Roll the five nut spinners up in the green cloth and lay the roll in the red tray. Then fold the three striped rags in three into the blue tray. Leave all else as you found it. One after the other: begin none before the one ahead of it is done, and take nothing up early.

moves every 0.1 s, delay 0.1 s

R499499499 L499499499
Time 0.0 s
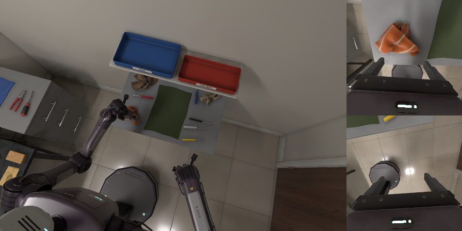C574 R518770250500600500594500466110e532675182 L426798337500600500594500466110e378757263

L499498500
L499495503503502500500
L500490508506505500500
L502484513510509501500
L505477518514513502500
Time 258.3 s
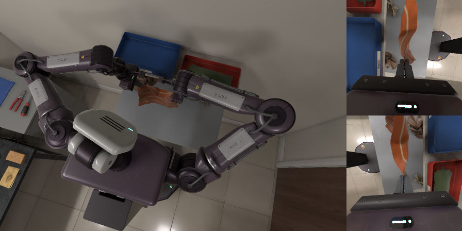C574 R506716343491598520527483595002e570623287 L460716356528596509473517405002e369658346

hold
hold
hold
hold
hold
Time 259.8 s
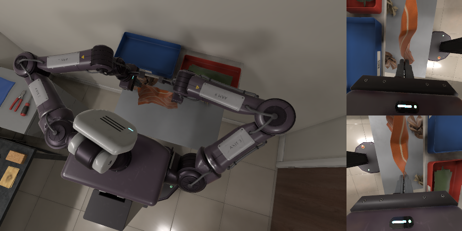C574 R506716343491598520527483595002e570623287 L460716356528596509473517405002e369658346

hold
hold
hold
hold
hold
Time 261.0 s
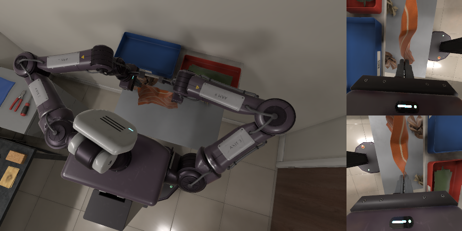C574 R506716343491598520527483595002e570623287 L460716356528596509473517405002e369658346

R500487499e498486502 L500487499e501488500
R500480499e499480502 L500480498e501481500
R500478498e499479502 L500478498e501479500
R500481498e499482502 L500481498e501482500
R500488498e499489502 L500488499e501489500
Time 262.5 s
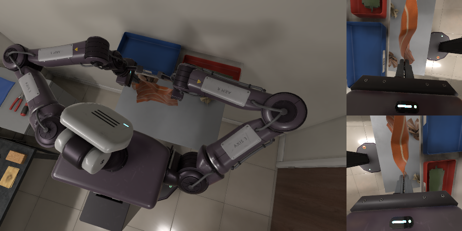C574 R505706343490597520527483595002e567613288 L459705357527596509473517405002e366648347

B501546499
B501551500
B502553500
B502551500
B501546499
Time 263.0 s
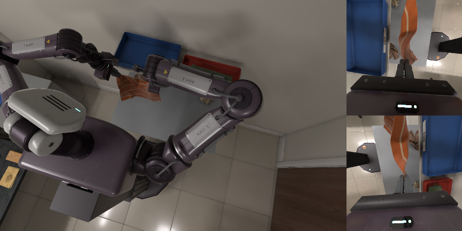C574 R479706352491598520527483595002e543612296 L433706365528596509473517405002e342648354

B501539499
B501530499
B500518500
B500507500
hold
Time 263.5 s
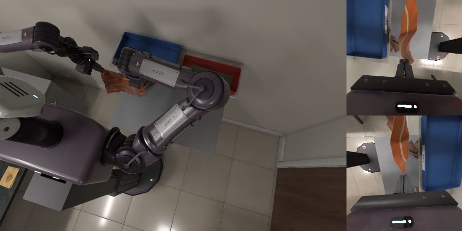C574 R461706357491598520528483595002e525613301 L414706371528596509473517405002e325647361

hold
hold
hold
hold
hold
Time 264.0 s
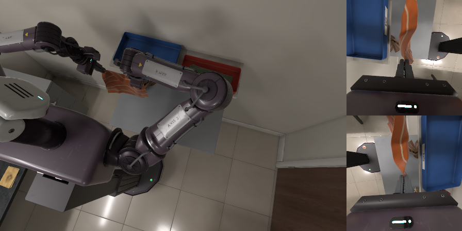C574 R463706357491597520528483595002e525613301 L416705370527596509473517405002e325648361

R499499499
hold
hold
hold
hold
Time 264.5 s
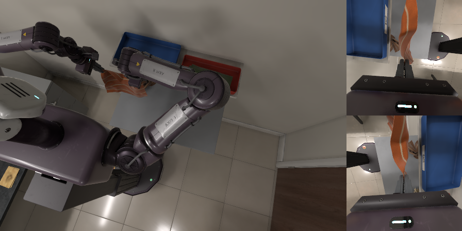C574 R462706357491598520528483595002e524612301 L415705371528596509473517405002e324648361

hold
hold
hold
hold
hold
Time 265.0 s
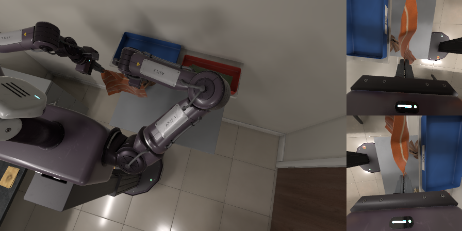C574 R462706357491598520528483595002e524612301 L415706371528596509473517405002e324648361

hold
hold
hold
hold
hold
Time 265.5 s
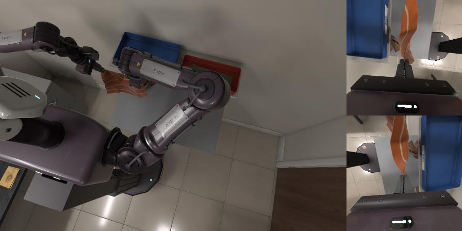C574 R462706357491598520528483595002e524612301 L415705371528596509473517405002e324648361

hold
hold
hold
hold
hold
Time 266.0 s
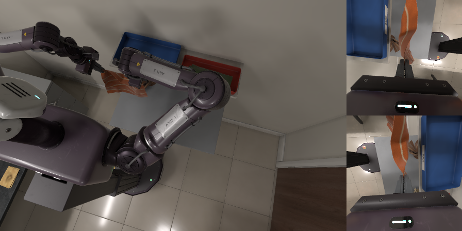C574 R462706357491598520528483595002e524612301 L415705371528596509473517405002e324648361

hold
R503493499501500500500 L502493499501500500500e502492501
R506486500502500499500 L505486501502500500500e503482501
R509479501503500499500 L507478501503500500500e506477501
R511474501503500498500 L510473502504500500500e508471500
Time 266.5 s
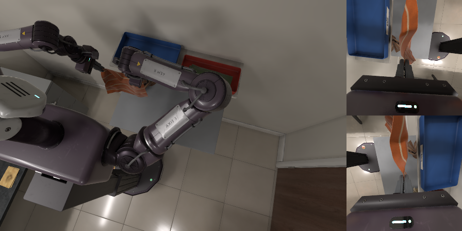C574 R463703358492597522528482594002e525611299 L416703371528595510473518406002e325644361

R513470502504500498500 L511470503504500499500e509467497
R514469503504500498500 L511468503504500499500e509467495
R513468503504500498500 L511468503505500499500e509467493
R513468503504500498500 L510468504505500500500e510466491
R513469503504500498500 L510468504505500500500e510467489
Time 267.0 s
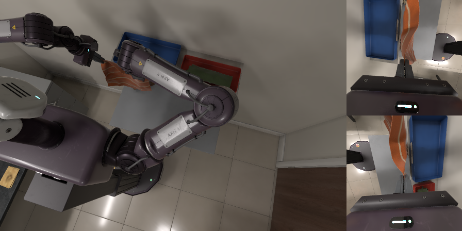C574 R470687360495596528527474593002e527608289 L422687373529594518473526407002e329626358

R513469503504500498500 L511469504505499499500e510468487
R513469504504500498500 L511469505505499499500e510469485
R513470505504500498500 L510470507504500499500e510470484
R513473509504500498500 L510474511504500499500e511476487
R513477514504501498500 L511478516504500499500e513485494
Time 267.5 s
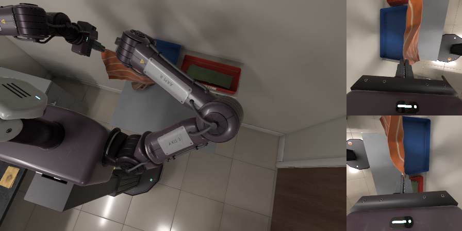C574 R477670362498594535526466591002e528605281 L428670377529592526474534410002e334608350

R512484519503501498500 L510484521504500499500e513492499
R510489523503500498500 L508490523504500499500
R508494524503500499500 L507494524
R506497524503500499500 L506497523502500499500
R506498523503500499500 L506499522503500499500
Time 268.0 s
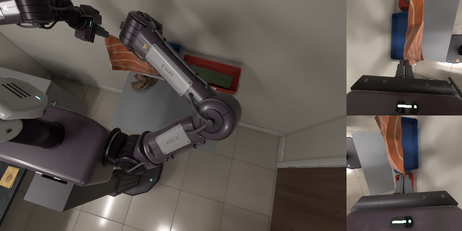C574 R484662373500591540525461588002e525603283 L434662389531590532475540412002e340603349

R506498521 L506499521
R506498521502500499500 L506499521502500500500
R506499522503500499500e492498513 L506499522502500499500
R506500523e492499513 L506499523503500499500
R506499523502500500500e492501515 L505499522
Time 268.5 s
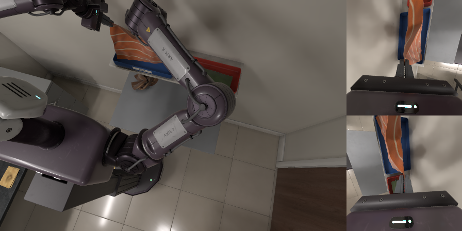C574 R488662387502590544525457587002e522602290 L438662402531588535475543413002e345605352

R505500522502500500500e493502515 L505500521502500500500
R505501521503500499500e493502515 L506501521502500499500
R505502520e494503515 L506502520502500499500
R505503518502500500500e494504515 L504504518502500499500
R504505517502500500500e495504514 L504505516503500499500
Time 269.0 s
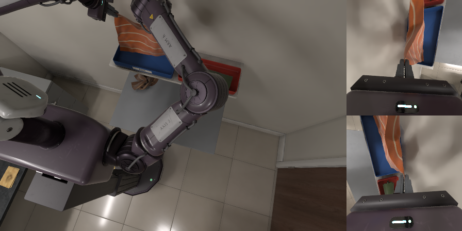C574 R492663399502588547524454585002e519603297 L441663414532587537475546415002e351606355

R504505516502500499500 L504506516
R504506514502500499500 L503506514502499499500
R504507513502500499500 L503507513502500499500
R503508512502500500500 L503507512502500500500
R503508512502500500500 L503507511502500500500
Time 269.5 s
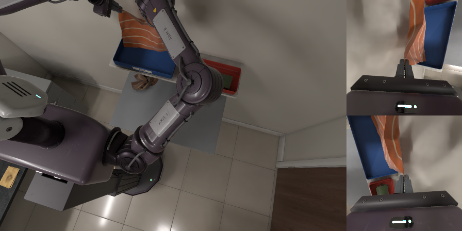C574 R494666409503587549524451584002e517605303 L444667424533585541476549416002e355608358

R503507511502500499500 L503508511502500499500
R502507511502500499500 L503508511
R502508511502500500500 L502507511502500499500
R503508510502500500500 L502508510
R503507509 L502507509
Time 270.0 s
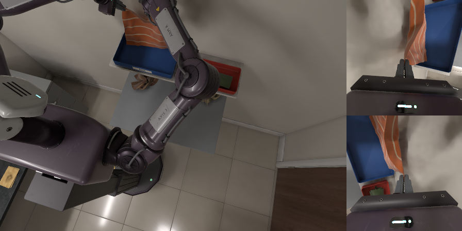C574 R496671416503585552524449583002e516608307 L446671431534584543476552418002e358612360

R502506508501500499500 L502505507501500500500
L501502504
R499500500501500500500
L498499498
R499499497
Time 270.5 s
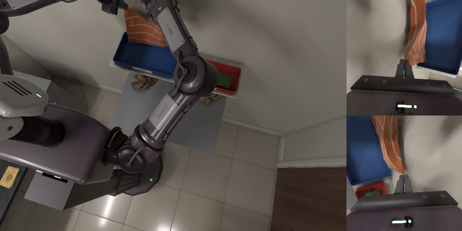C574 R498674420504584553523447582002e515610310 L447674435534583544476553418002e361613361

hold
hold
R499499499
R498499499 L498500499
R498499499
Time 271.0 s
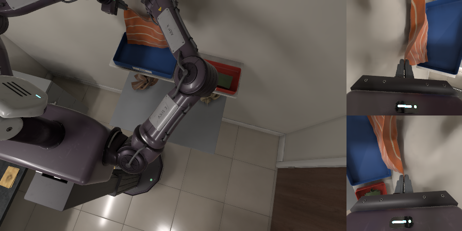C574 R498674420504584554523447582002e516610309 L447674435534583544476553418002e361613361

hold
hold
hold
hold
hold
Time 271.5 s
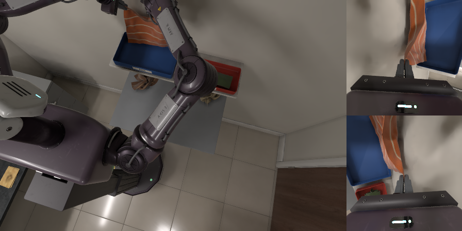C574 R497674420504584554523447582002e515610310 L447674435534583544476553418002e360613361

hold
hold
hold
hold
R499502496 L498502496
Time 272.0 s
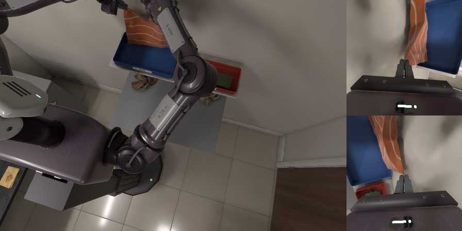C574 R497674420504584554523447582002e515610310 L447674435534583544476553418002e360613361

R499506494499500500500 L498506494499500500500
R500508493498500500500 L499508493
R500508492 L499508492498500500500
R499507491499500501500e500501501 L498508491498500501500
R498506490498500501500 L497507490498500501500
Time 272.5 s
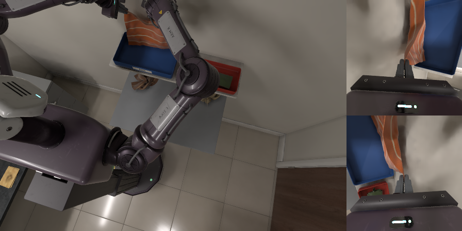C574 R497678417504585552523449583002e517611309 L446678432534584542476551417002e359615362

R498504488498500501500 L497505489498500500500
R496503487498500501500 L496503487498500500500
R496502487498500500500 L496502486498500501500
R496502486497500500500 L495501487498500501500
R496501486497500501500 L495502487497500501500
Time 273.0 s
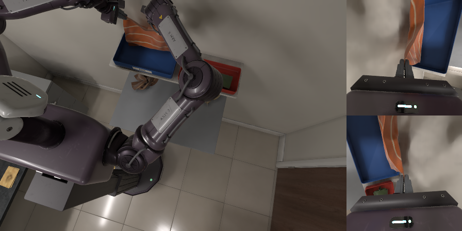C574 R496680411503588548524453585002e519610307 L445680426532586539476547415002e357615362

R496501487498500501500 L496502486
R496502487498500501500 L496502486498500500500
R495502486497500501500 L495501486497500501500
R495501486497500500500 L495501486497500501500
R496502486497500500500 L496501486497500501500
